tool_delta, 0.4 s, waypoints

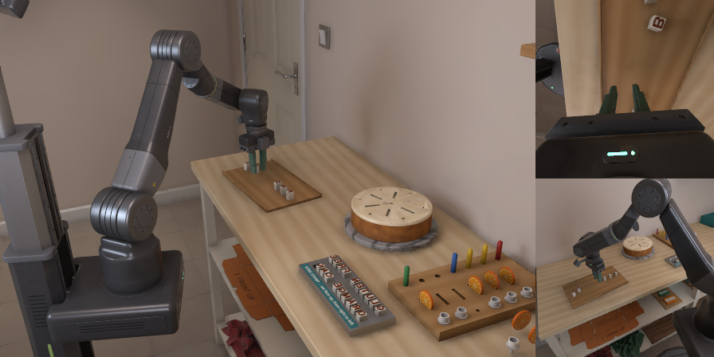R -60 724 1648, 0 100 -1, 78 0 63, 27. Base. Camera 802, -2 42 91, 100 4 0

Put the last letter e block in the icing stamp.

R637553514500501492500 B500500500
